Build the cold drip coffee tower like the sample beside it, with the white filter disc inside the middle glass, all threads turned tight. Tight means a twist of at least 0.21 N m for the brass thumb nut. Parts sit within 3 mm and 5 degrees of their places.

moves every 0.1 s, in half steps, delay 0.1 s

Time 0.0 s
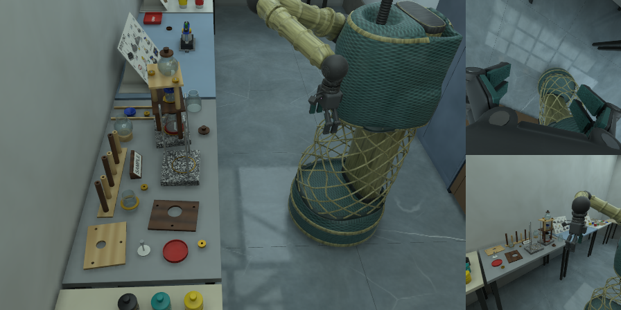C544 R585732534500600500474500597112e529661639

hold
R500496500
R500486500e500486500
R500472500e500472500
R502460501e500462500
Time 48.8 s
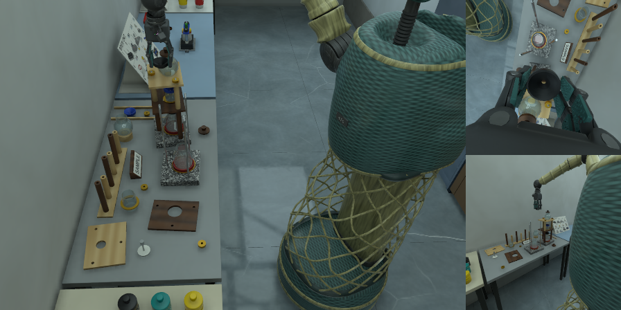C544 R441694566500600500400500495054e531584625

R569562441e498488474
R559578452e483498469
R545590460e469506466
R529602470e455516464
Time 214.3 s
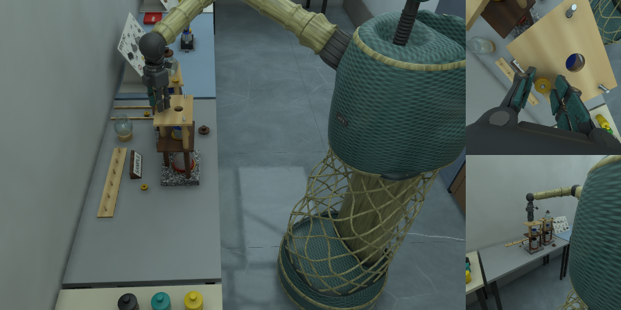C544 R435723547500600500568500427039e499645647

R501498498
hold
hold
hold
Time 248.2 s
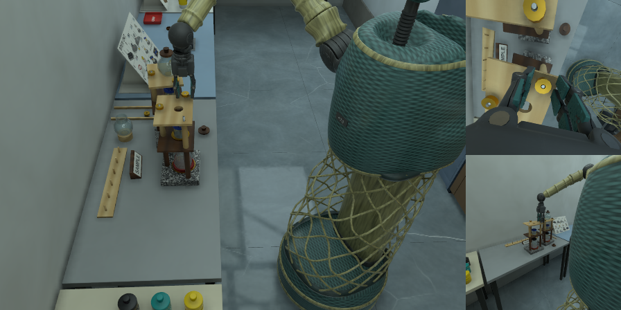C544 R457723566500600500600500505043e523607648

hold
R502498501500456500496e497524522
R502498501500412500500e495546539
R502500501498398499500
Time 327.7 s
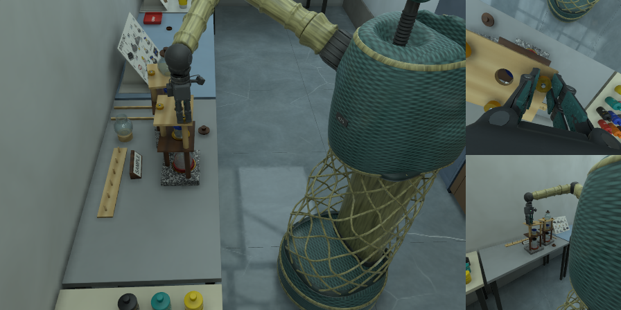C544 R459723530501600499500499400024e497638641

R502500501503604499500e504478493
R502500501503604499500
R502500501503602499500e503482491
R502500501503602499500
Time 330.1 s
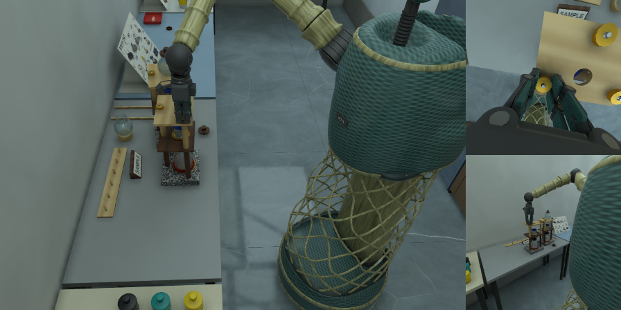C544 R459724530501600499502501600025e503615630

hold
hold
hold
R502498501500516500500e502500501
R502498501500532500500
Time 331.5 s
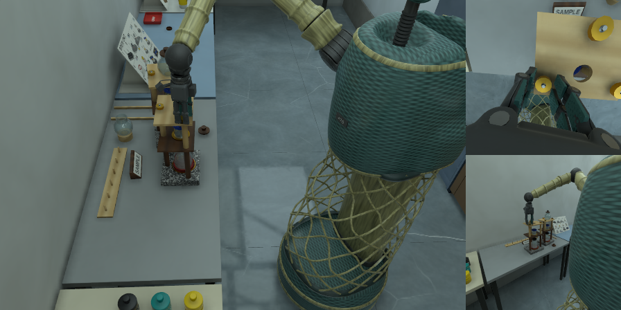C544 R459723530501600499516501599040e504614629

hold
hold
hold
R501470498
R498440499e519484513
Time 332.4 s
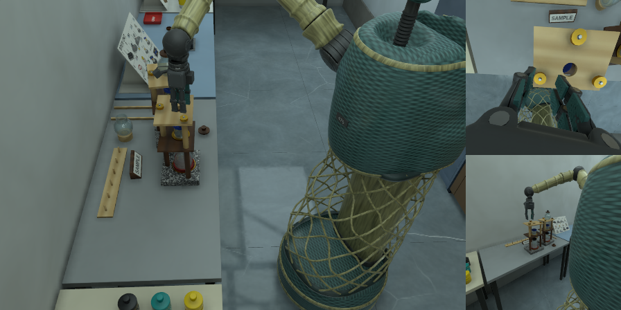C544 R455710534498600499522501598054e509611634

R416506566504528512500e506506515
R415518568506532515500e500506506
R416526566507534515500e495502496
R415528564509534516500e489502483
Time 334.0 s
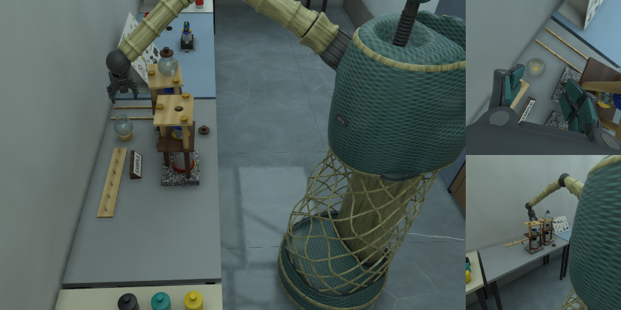C544 R389745588486588545595499530076e486630607

R462588550515530505500e454586450
R468592544514526503500e458592450
R480584529510520501500e468582457
R491566514508514503500e479562469
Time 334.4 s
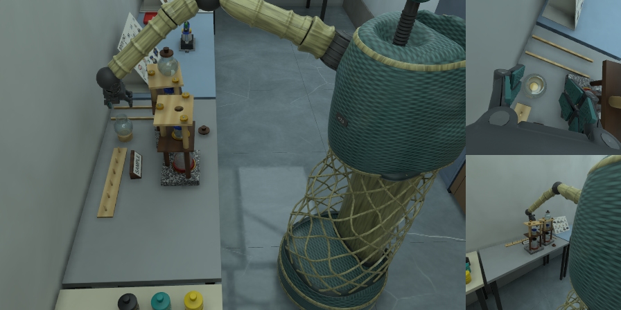C544 R381764600496583555600499509076e477649597

R499536504
R503512499
hold
hold
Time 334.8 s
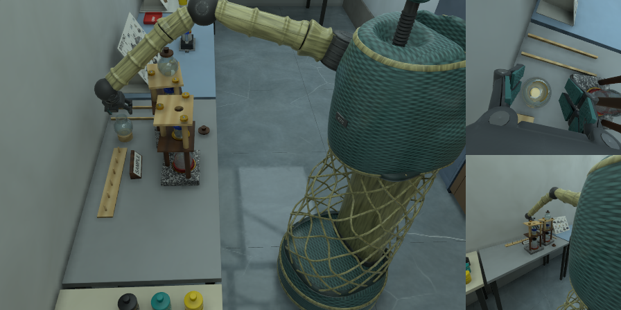C544 R380771601498582557600500505076e476653595

hold
hold
R496514501
R491530501500502500500
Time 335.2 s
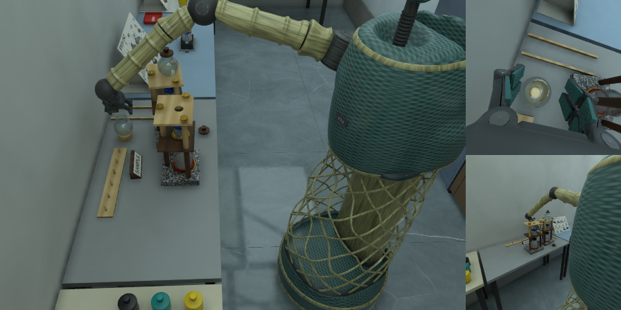C544 R380772601497582557600500505076e475654594

R494540500
R498540499
R503526499
R503514499
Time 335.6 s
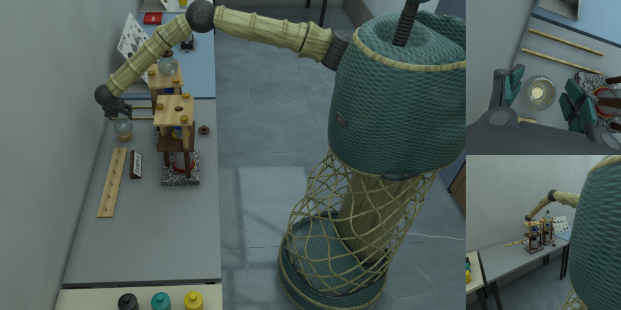C544 R379779601498582557600499504076e474661592

R501504498499500502500
hold
hold
R502496501500500500461
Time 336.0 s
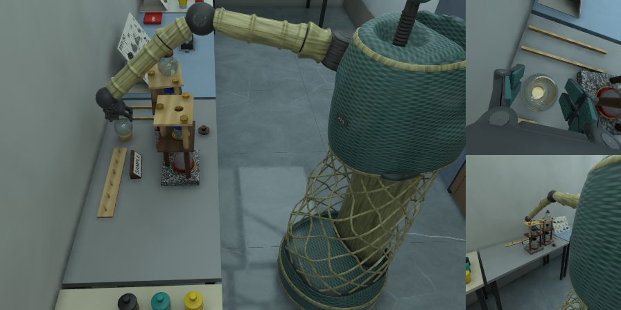C544 R379781601498582557600500504076e474661591

hold
R501498498
hold
hold
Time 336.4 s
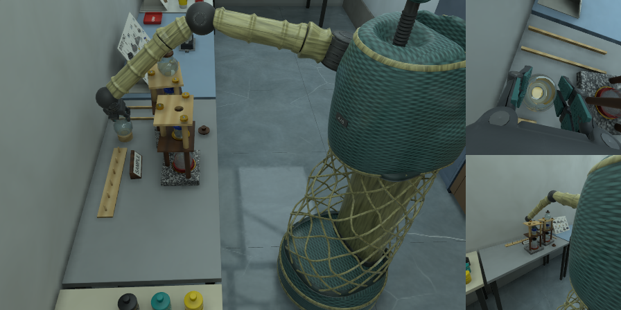C544 R379780601498582557600500504051e474661591

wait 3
R500484500e504490508
R500466500e506478513
R503440499e509460516
R506420496e514446515
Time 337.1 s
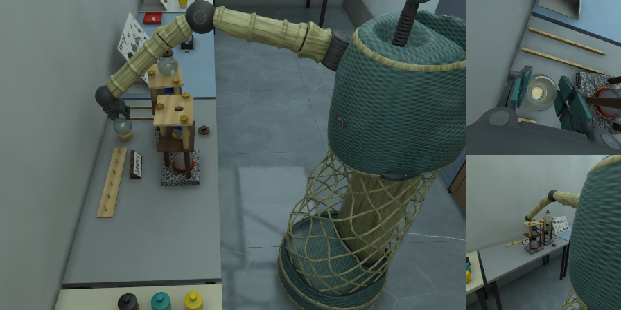C544 R379776601498582557600500504051e475656594

R511408487e517436512
R516408478e520434511
R526406467e523426506
R534404455e527422503
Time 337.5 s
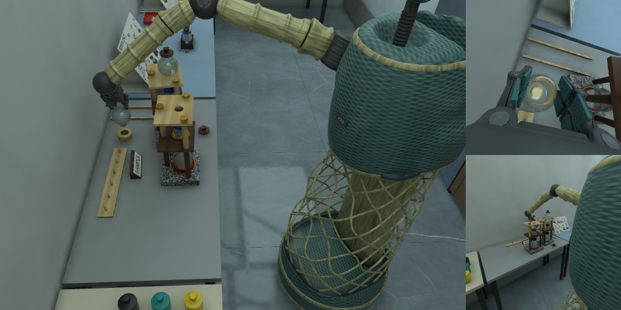C544 R381758598497582557600500504051e479642596

R542404445e528424499
R547410442e529426495
R550414441e532428494
R552414442e532432492
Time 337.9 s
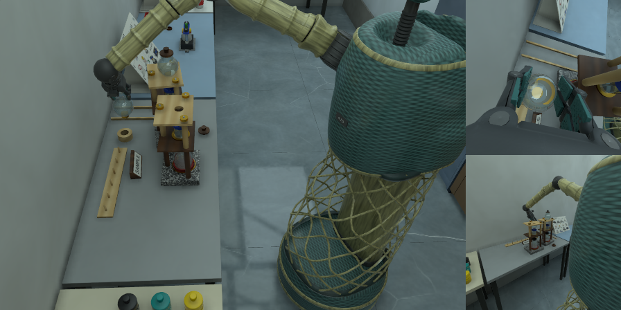C544 R390738587497582557600501504051e485625596

R551412443e534434493
R552410446e535436495
R553408450e539436498
R553408455e540440499
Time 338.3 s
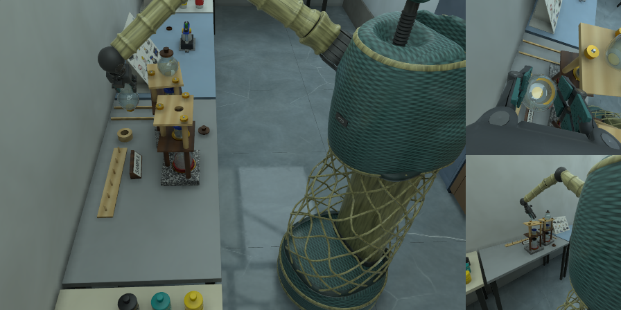C544 R401720575497582557600500504051e494611595

R555406457e544440500
R560410459e546440503
R569416460e547442504
R577424459e549444504
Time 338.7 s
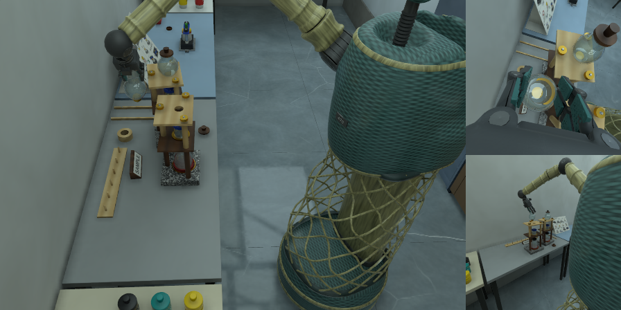C544 R415699565497582557600501504051e504598596

R586436458e551446505
R591446455e550450502
R598460455e548454502
R602472456501500498500e544460500
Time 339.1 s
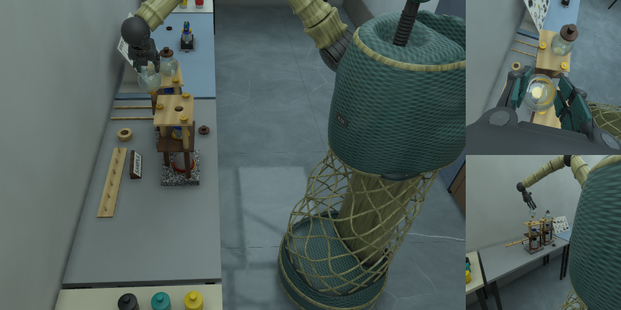C544 R432688558497582557600501505051e515587597

R594492460e535468495
R580514464e522480491
R553534476e503494491
R527542488e491506490
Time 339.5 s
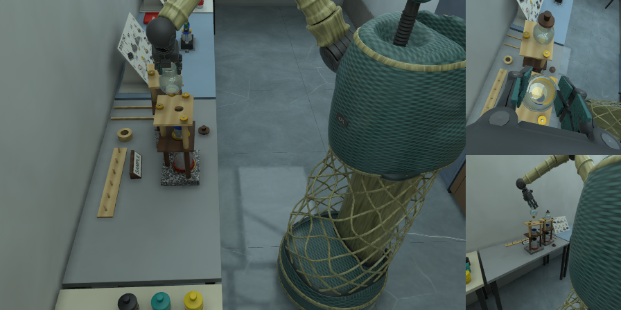C544 R451689549497582557600501505051e520582596

R510530495e489508494
hold
hold
hold
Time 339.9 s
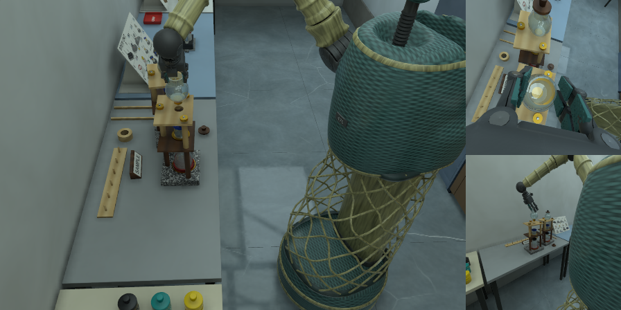C544 R452693549498582557600500505051e518583595

hold
hold
hold
R501498498
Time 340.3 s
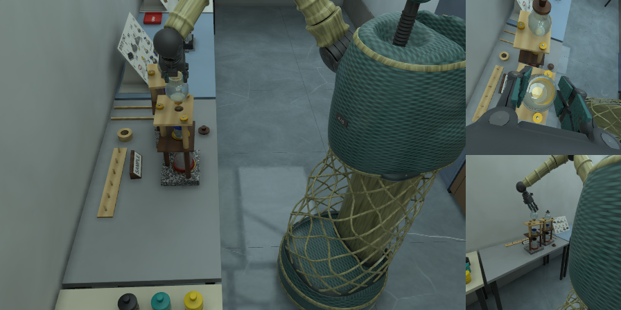C544 R452693549498582557600500505051e518583595

hold
hold
hold
R503514499
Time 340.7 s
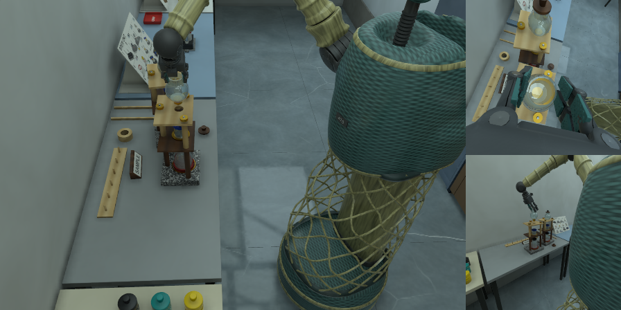C544 R452693549498582557600500505051e518583595

R503530499
R500534500e484512492
R500530500e484512497
R502528501e487512495
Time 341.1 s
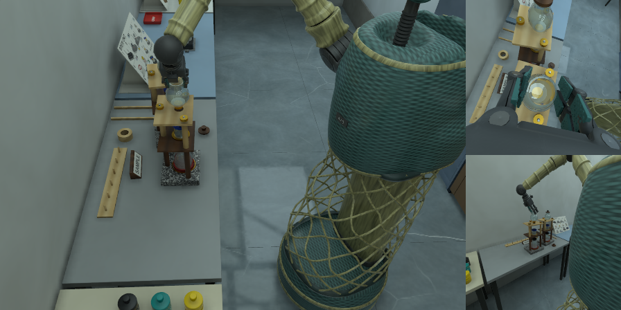C544 R452700549498582557600500505051e515585594

R503528499e487512494
R503522499e489510494
R501514498e492506497
R500506500
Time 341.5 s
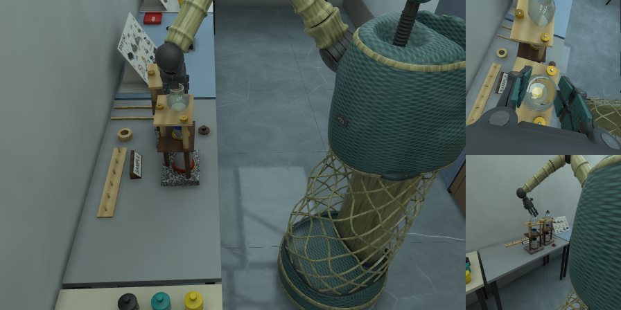C544 R452705549498582557600500505051e513587593

hold
hold
hold
R501498498500500500500
hold
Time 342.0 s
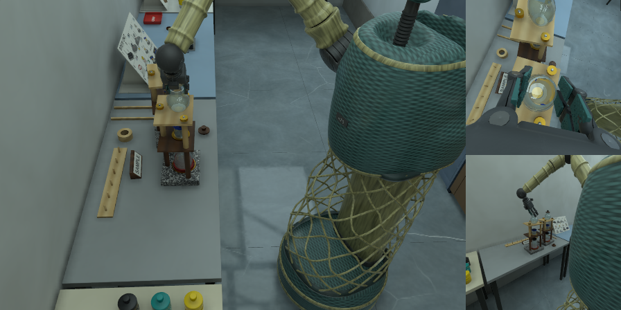C544 R452705549497582557600500505051e513587593

hold
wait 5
R501500498500500500516
hold
hold
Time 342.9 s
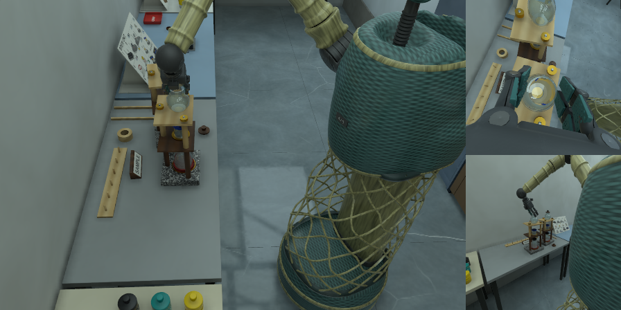C544 R452706549497582557600500505068e513587592

R502498501
hold
hold
hold
R500472500
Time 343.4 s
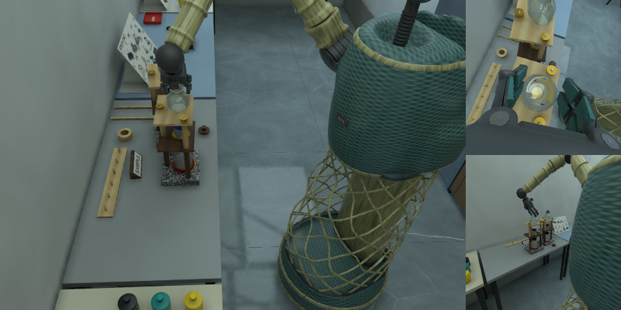C544 R452705549497582557600500505067e513587593

R500444500e525480513
R505432504e529478520
R511440510500500500477e530480523
R521458526e533482534
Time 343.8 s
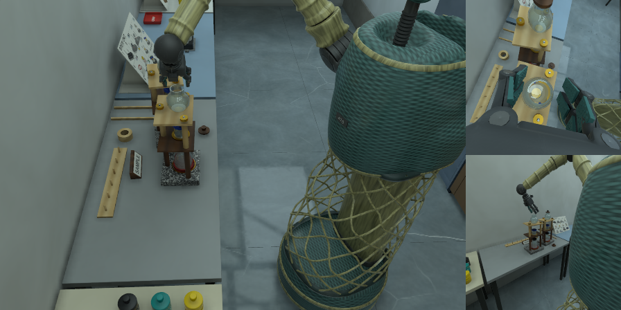C544 R453694550497582557600500505067e519582597

R535480546e534484548
R549508566e534490560
R558530577e530498567
R556550576498502499500e522510571
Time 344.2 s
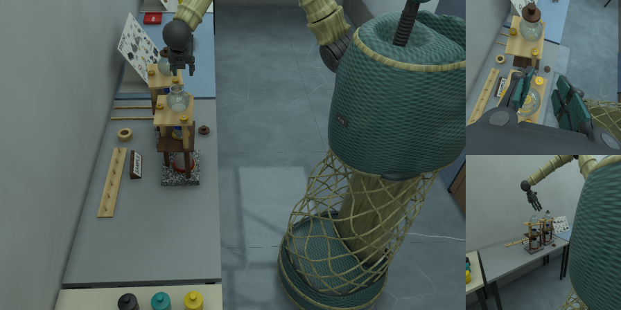C544 R461692561497582557600500505044e527580609

R548564571494504500500e515520575
R535578565490506499500e503530573
R527586558485508499500e493540571
R520592553483508501500e488548572
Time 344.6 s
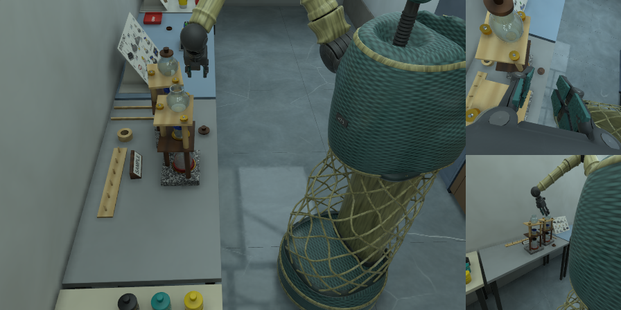C544 R471707576499586552600500502044e528587625

R515596549483508501500e486554571
R509596548481508500500e487558569
R505598546481508500500e488564572
R503598546480508502500e490566573
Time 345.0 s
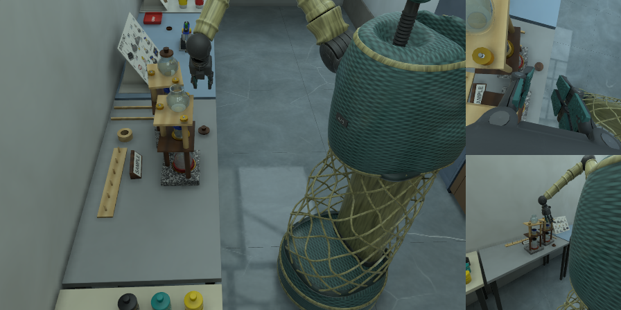C544 R473729587502592540600500495044e525599641

R501600547480508502500e494570572
R499598546480508502500e498572569
R498598544480508504500e500576568
R494598542480508504500e503576565
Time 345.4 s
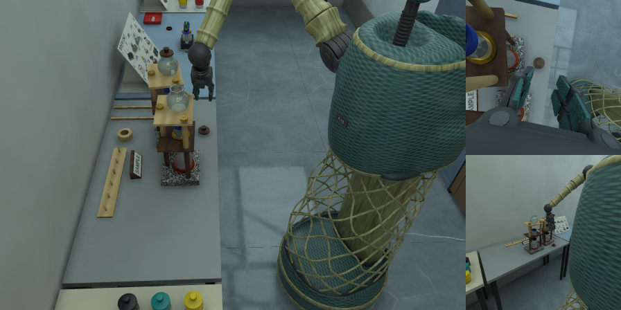C544 R473753598503597524599500488044e523615656

R494600542482508504500e503580560
R493600538482508504500e503580554
R492600535484508505500e502582549
R495602532484506505500e503586546
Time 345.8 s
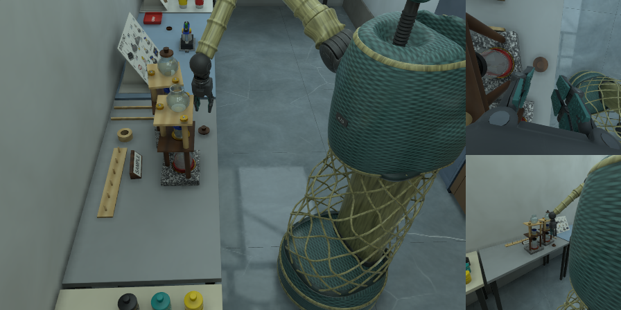C544 R472773606502599511599500483044e524633668

R495600526486506504500e503586541
R497586516489504502500e500578532
R497566508492504504500e499562521
R499534504497502503500
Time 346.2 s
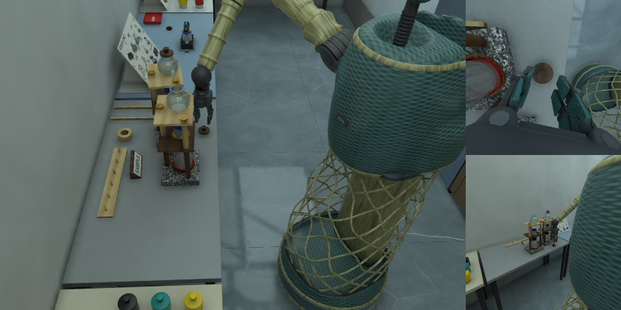C544 R471793611501600501598499479044e524650675

hold
hold
hold
R501498496
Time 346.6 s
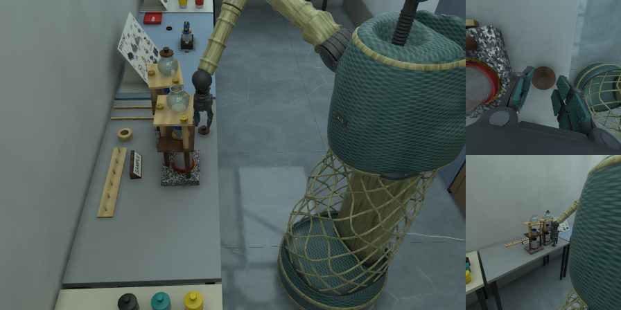C544 R471796611500600500598500478044e524651675

hold
R501506496
R499518496
R499528497497500501500e496530505
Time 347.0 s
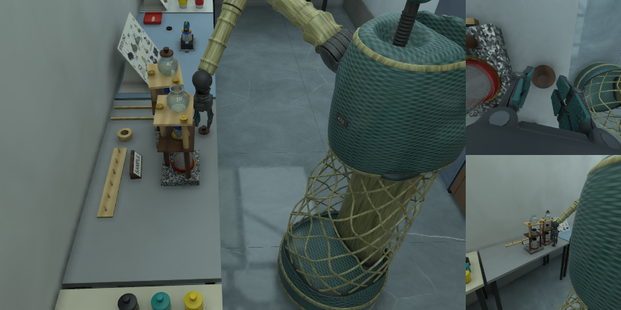C544 R471797610500600501598500478044e523653675

R501528498e498530506
R503520499e499522504
R501512496e497512501
R501504496e499508502
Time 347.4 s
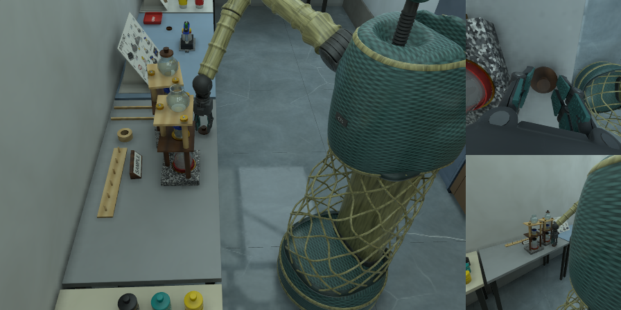C544 R471803610500600499598500478044e522657676

hold
hold
hold
R500500500500500500464
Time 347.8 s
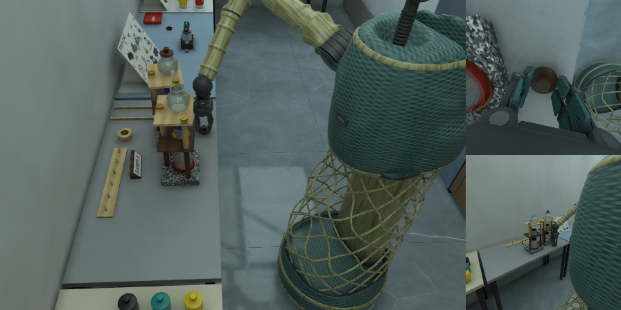C544 R471803610499600500598500478044e522658676

hold
hold
R501498498
hold
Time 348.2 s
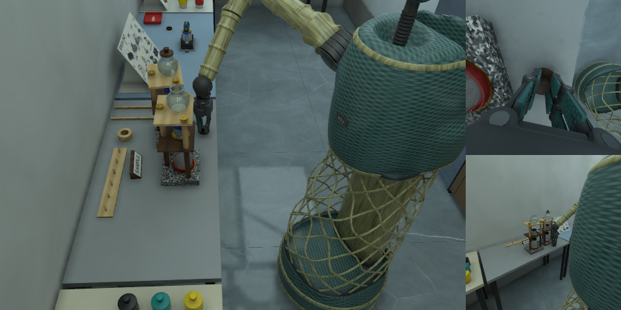C544 R471803610500600499598500478019e523658676

hold
hold
hold
hold
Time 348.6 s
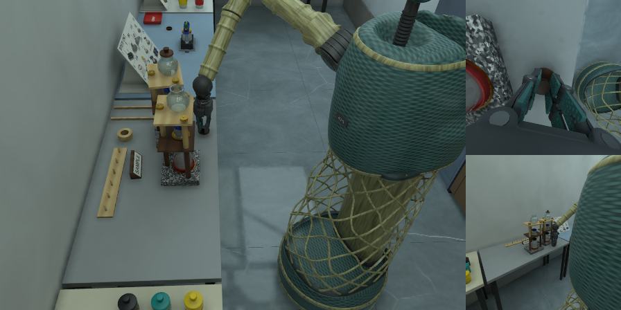C544 R471803610499600500598500478019e522658676

R501484498
R501466498
R503442497e512452496
R504422493e516434491
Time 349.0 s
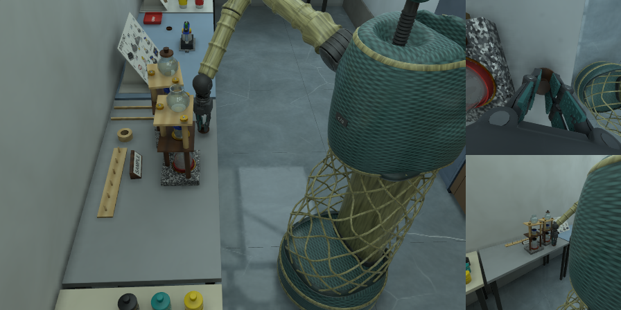C544 R471798610499600499598500478019e524652676

R506406483e518420485
R509400474e519418481
R514402458e517426481
R517406444e515438482
